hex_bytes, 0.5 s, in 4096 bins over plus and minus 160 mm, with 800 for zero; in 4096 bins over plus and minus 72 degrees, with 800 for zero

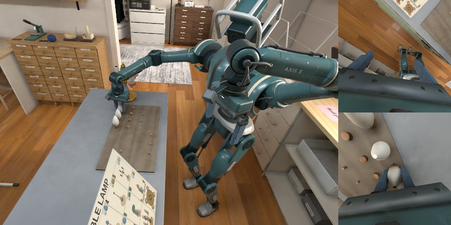R -259 717 924, 0 100 0, -97 0 23, 33. L 170 362 406, 0 100 0, -40 0 92, 110. Base. Camera 763, 3 62 79, 100 -5 0

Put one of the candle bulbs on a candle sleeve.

7EA81457F7FF7FF7F1FFF800800800800800800000800800800
